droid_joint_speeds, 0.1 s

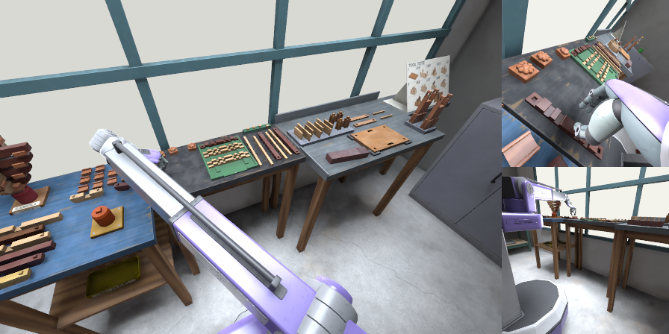R joints -27 96 302 -37 -107 104, 773 243 877, 1 -1 -100, 9 -100 1, 28, tips 15 26 122, 23 69 122, 7 69 123, -9 32 78, -18 33 70. Torso joints 502. Base. Camera 32 139 1487, 67 -30 -68, -41 -91 0

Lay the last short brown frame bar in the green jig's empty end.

[-0.03, -0.03, 0.040, 0.05, -0.10, 0.18, 0.70, 0.000, 0.000, 0.000, 0.000, 0.000, 0.000, 0.000, 0.000, 0.000, 0.000, 0.000, 0.000, 0.000, 0.000, 0.000, 0.000, 0.000, 0.000, 0.00]
